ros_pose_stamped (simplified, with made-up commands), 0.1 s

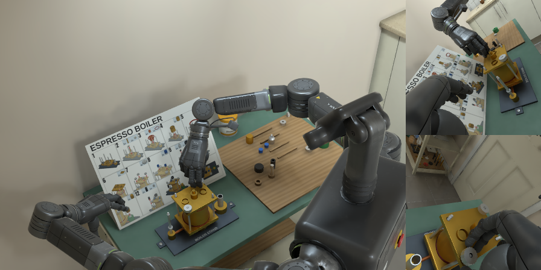R 509 -114 155, -1 4 -100, -26 96 4, 26, tips 14 26 124, 24 68 125, 6 68 125, -10 40 66, -21 39 59. L 596 194 209, -4 -28 -96, 10 95 -28, 96, tips 15 12 123, 21 -106 124, 4 -106 125, -13 -107 122, -28 -104 102. Base. Camera -147 727 1281, 45 -60 -66, -83 -56 -6
right_pose: {position: {x: 0.5087, y: -0.1138, z: 0.1550}, orientation: {x: 0.132, y: -0.991, z: -0.020, w: 0.004}}
right_gripper: {position: 0.0264}
right_thumb: {thumb_x: 0.0145, thumb_y: 0.0263, thumb_z: 0.1240}
right_index: {index_x: 0.0241, index_y: 0.0675, index_z: 0.1249}
right_middle: {middle_x: 0.0060, middle_y: 0.0678, middle_z: 0.1255}
right_ring: {ring_x: -0.0098, ring_y: 0.0402, ring_z: 0.0660}
right_little: {little_x: -0.0211, little_y: 0.0393, little_z: 0.0594}
left_pose: {position: {x: 0.5964, y: 0.1936, z: 0.2088}, orientation: {x: -0.051, y: -0.989, z: 0.142, w: 0.011}}
left_gripper: {position: 0.0960}
left_thumb: {thumb_x: 0.0150, thumb_y: 0.0120, thumb_z: 0.1231}
left_index: {index_x: 0.0211, index_y: -0.1057, index_z: 0.1242}
left_middle: {middle_x: 0.0040, middle_y: -0.1062, middle_z: 0.1253}
left_ring: {ring_x: -0.0125, ring_y: -0.1069, ring_z: 0.1215}
left_little: {little_x: -0.0281, little_y: -0.1044, little_z: 0.1022}
base: {forward: 0.0000, left: 0.0000, turn_left: 0.000}

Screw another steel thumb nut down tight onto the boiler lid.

right_pose: {position: {x: 0.5096, y: -0.1128, z: 0.1560}, orientation: {x: 0.341, y: -0.940, z: -0.018, w: 0.008}}
right_gripper: {position: 0.0261}
right_thumb: {thumb_x: 0.0146, thumb_y: 0.0266, thumb_z: 0.1241}
right_index: {index_x: 0.0241, index_y: 0.0670, index_z: 0.1248}
right_middle: {middle_x: 0.0060, middle_y: 0.0677, middle_z: 0.1250}
right_ring: {ring_x: -0.0098, ring_y: 0.0402, ring_z: 0.0654}
right_little: {little_x: -0.0212, little_y: 0.0393, little_z: 0.0590}
left_pose: {position: {x: 0.5967, y: 0.1942, z: 0.2082}, orientation: {x: -0.051, y: -0.988, z: 0.143, w: 0.012}}
base: {forward: -0.0001, left: -0.0001, turn_left: 0.000}
